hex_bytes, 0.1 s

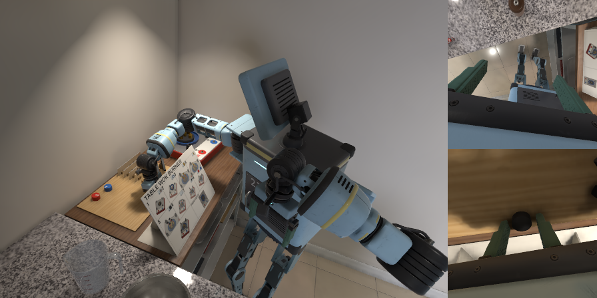R -244 916 927, 19 98 -7, 29 1 96, 45. L 177 538 463, 0 100 0, -65 0 76, 110. Base. Camera 1825, 5 54 84, 99 -10 0

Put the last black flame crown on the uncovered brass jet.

80B80280A800800800986800800800800800800000800800800
